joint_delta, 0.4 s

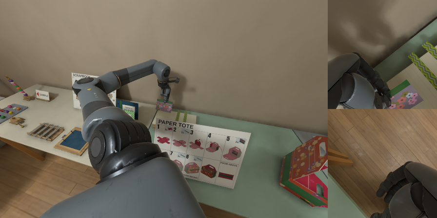R joints 55 97 -70 123 -91 57 -21, 454 -220 175, 42 62 -66, -26 -62 -75, 28, tips 17 25 124, 26 69 124, 6 69 125, -13 40 67. L joints -45 78 42 90 -102 77 -149, 344 598 197, -25 -29 -93, -60 -71 38, 0, tips 16 -39 123, 24 -51 125, 6 -51 124, -13 -41 57. Torso joints 719. Base. Head 65 43. Camera 86 76 659, 31 66 -68, 91 -42 0

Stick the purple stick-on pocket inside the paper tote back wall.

R500499500500500501500499t500501499i500500500m500500500r500500500 L500500499501500500501500t501490497i500506498m500503498r500498499 B500500500 E500500
